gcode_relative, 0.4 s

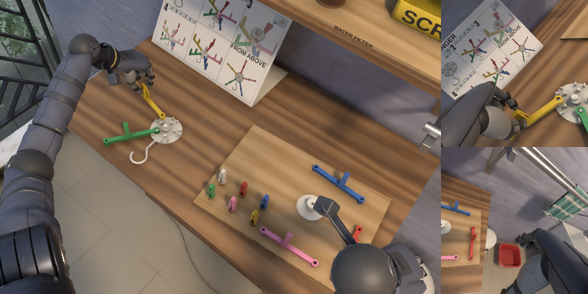R 561 29 282, 0 0 -100, 100 0 0, 96, tips 15 -12 123, 21 106 124, 4 106 125, -13 107 122, -28 104 102. L 376 747 83, 9 1 -100, -98 -20 -9, 1, tips 20 -33 126, 21 -61 126, 6 -38 69, -10 -40 66, -21 -39 60. Camera 226 -43 957, 26 49 -83, 91 -40 4

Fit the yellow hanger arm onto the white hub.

T2 G91 G1 X0.9 Y0.1 Z-3.5 A-1.3 B1.6 C-2.0 S0.0
